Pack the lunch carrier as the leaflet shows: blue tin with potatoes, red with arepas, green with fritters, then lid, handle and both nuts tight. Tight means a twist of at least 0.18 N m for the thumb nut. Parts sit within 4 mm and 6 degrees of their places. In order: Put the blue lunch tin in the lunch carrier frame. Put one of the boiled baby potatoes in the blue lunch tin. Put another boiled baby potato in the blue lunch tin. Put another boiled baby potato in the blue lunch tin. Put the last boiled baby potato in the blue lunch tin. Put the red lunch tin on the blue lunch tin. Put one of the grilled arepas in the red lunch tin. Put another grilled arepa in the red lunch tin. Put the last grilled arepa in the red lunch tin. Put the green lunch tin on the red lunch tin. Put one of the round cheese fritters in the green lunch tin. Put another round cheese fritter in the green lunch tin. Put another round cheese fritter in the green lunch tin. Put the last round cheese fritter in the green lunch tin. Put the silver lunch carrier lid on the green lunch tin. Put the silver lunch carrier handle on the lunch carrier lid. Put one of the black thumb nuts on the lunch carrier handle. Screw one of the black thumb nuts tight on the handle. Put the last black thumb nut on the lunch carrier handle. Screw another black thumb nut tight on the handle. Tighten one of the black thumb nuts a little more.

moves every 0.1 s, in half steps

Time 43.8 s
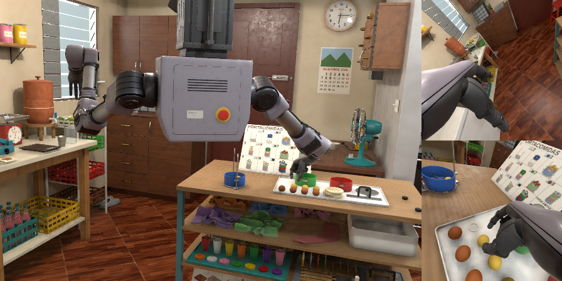C510 R616634716477596488465504594020t515522624i523571625m505544574r489540566l473538559e605571628 L359542678500600500524500403096t515512623i526395624m505394625r484394622l460398603e388558613

R500502500
R500520500
R502538501
R499544502
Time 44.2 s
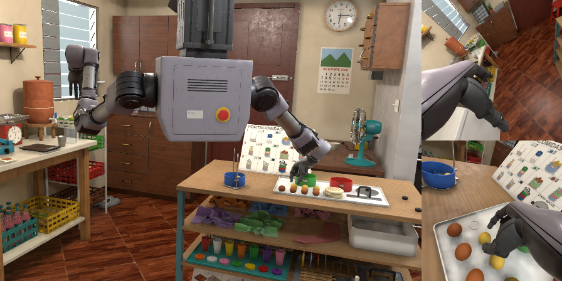C510 R616639716476596487465504594020t515522624i523571625m505544574r489540566l473538559e603572630 L359542678500600500524500403096t515512623i526395624m505394625r484394622l460398603e388558613

R499534502501500498500
R498520499
hold
hold
hold
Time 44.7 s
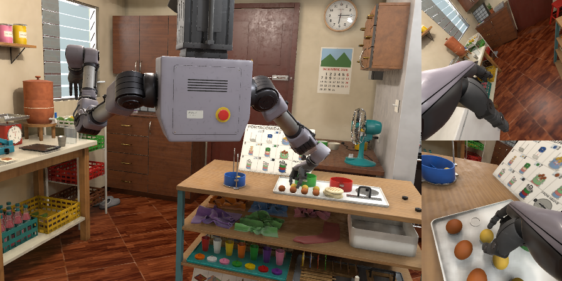C510 R616642716477597488465504594020t515522624i523571625m505544574r489540566l473538559e600572632 L359542678500600500524500403096t515512623i526395624m505394625r484394622l460398603e388558613

hold
Rt500502500i500499500
Rt500505500i500496500
Rt500505500
Rt500505500i500496500
Rt500504500i500496500
